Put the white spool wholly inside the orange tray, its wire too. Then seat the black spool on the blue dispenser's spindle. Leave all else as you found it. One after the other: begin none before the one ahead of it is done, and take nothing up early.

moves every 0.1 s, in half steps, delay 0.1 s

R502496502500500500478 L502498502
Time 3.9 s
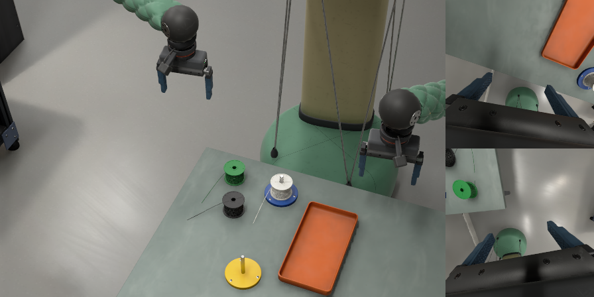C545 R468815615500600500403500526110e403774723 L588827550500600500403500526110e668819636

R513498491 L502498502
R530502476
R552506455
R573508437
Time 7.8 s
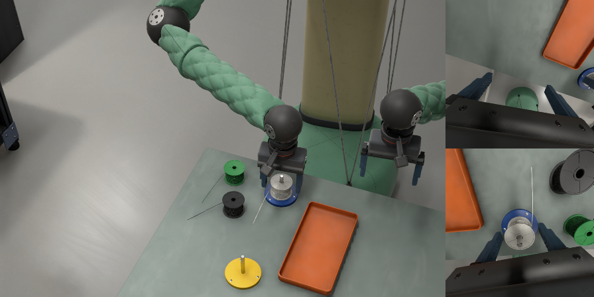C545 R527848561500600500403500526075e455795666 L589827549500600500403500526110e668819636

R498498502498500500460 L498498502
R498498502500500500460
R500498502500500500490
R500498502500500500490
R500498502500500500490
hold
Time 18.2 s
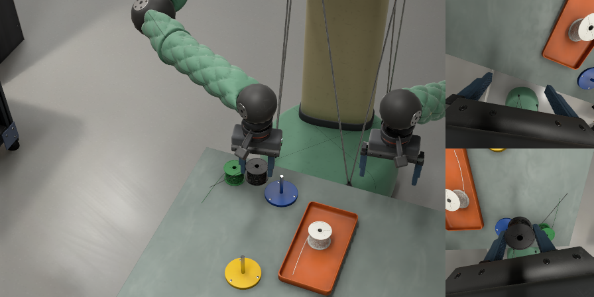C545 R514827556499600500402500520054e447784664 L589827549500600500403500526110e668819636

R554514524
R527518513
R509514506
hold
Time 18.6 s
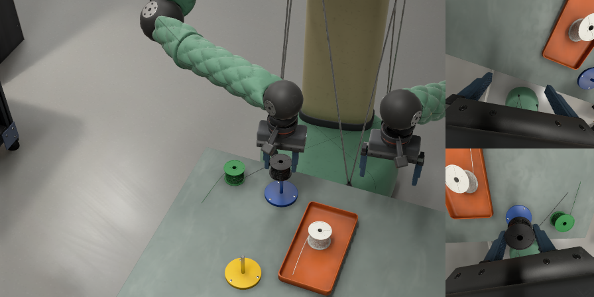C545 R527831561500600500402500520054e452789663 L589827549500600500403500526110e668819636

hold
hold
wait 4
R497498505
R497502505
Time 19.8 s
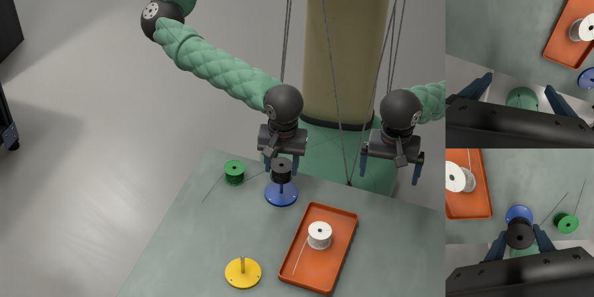C545 R527833561500600500402500520054e452790664 L589827549500600500403500526110e668819636

R498544502e519522502
R498546502
R498540502
R498530502
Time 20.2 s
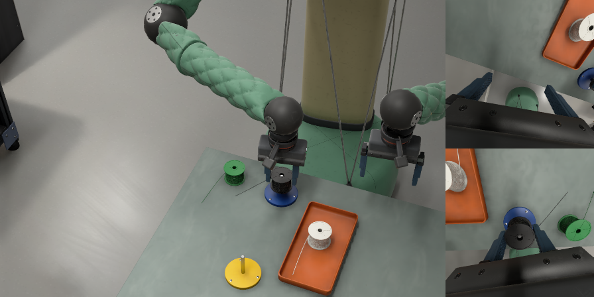C545 R527843561500600500402500520054e454793665 L589827549500600500403500526110e668819636

R498516502
R498506502
hold
hold
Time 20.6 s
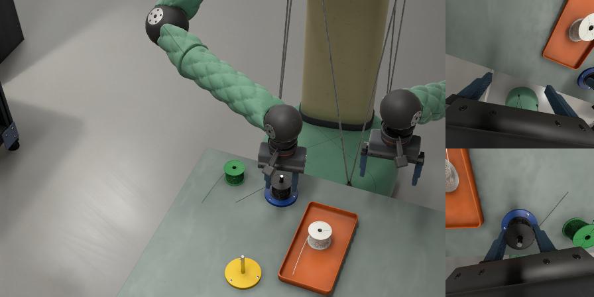C545 R527848561500600500402500520054e454795666 L589827549500600500403500526110e668819636

hold
R498498502500500500521
hold
hold
hold
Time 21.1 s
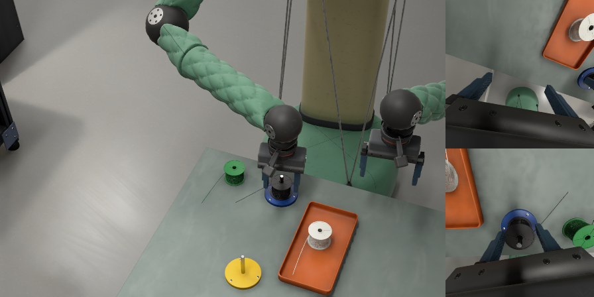C545 R526848561500600500402500520074e454795666 L589827549500600500403500526110e668819636

hold
hold
R501486504500500500513
R498466502
R498440502
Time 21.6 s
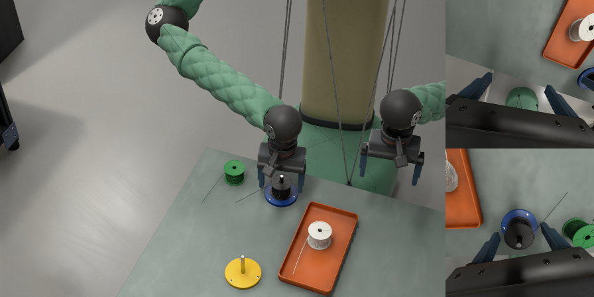C545 R526847562500600500402500520088e454795666 L589827549500600500403500526110e668819636

R499416506e497478486
R500404518e492478489
R499408535e484480499
R498426543
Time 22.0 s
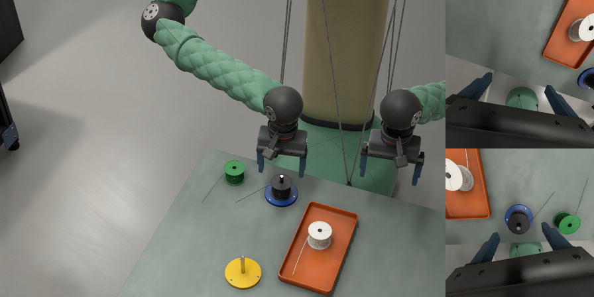C545 R526830564500600500402500520088e450789665 L589827549500600500403500526110e668819636

R499446539e482480501
R499468525e485480497
R500484510e497486493
hold
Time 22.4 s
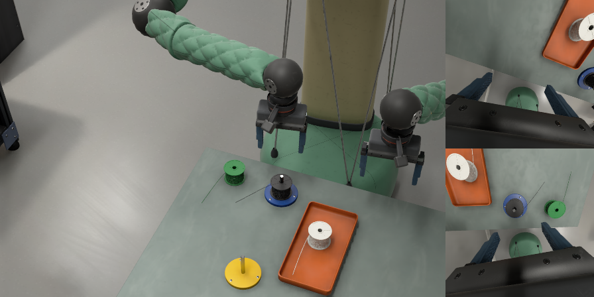C545 R526820570500600500402500520088e446786666 L589827550500600500403500526110e668819636

R500498502
hold
hold
hold
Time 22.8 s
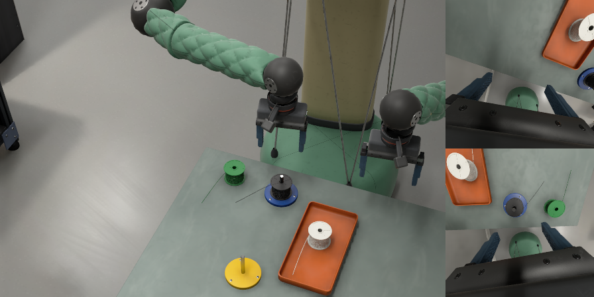C545 R526820570500600500402500520088e446785666 L588827549500600500403500526110e668819636

hold
hold
hold
hold
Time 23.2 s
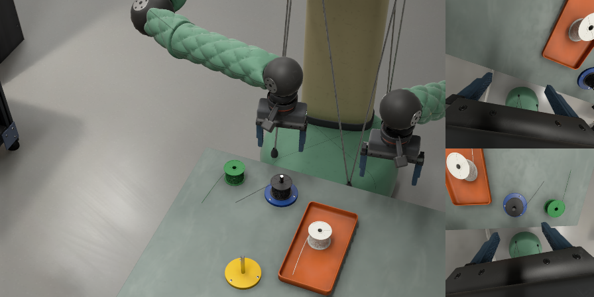C545 R526820570500600500402500520088e446785666 L588827549500600500403500526110e668819636

hold
hold
hold
hold
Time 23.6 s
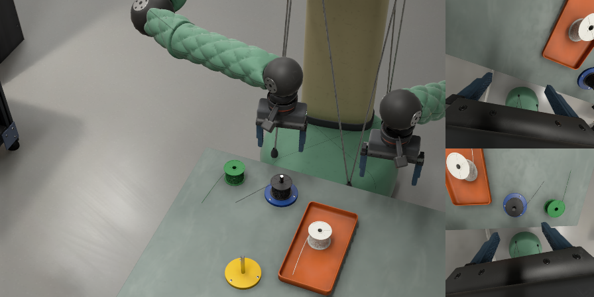C545 R526820570500600500402500520088e446785666 L588827549500600500403500526110e668819636

done
